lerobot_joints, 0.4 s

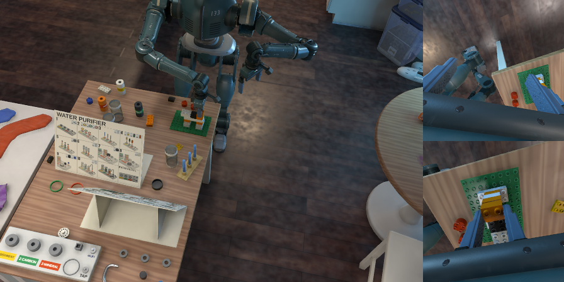R joints 83 2 -95 77 -96 83 -13, 454 66 106, 1 1 -100, 100 -2 1, 31. L joints 72 68 -57 127 95 -107 -66, 347 277 242, 0 0 -100, 83 -56 0, 110. Torso joints 376. Base. Camera 1658 308 1567, -58 -9 -81, -20 98 4
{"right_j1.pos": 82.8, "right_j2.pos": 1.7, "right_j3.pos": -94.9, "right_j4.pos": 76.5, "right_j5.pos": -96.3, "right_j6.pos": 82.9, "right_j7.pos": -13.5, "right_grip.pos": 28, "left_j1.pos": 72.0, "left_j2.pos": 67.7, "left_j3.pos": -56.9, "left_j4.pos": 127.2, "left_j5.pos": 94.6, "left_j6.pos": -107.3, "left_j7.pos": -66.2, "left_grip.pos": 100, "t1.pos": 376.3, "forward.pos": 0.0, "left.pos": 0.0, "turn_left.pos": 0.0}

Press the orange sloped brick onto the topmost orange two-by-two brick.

{"right_j1.pos": 81.8, "right_j2.pos": 1.5, "right_j3.pos": -95.6, "right_j4.pos": 76.0, "right_j5.pos": -97.0, "right_j6.pos": 82.0, "right_j7.pos": -13.7, "right_grip.pos": 0, "left_j1.pos": 72.0, "left_j2.pos": 67.6, "left_j3.pos": -56.9, "left_j4.pos": 127.0, "left_j5.pos": 94.5, "left_j6.pos": -107.3, "left_j7.pos": -66.3, "left_grip.pos": 100, "t1.pos": 376.1, "forward.pos": -0.1, "left.pos": -0.1, "turn_left.pos": 0.0}
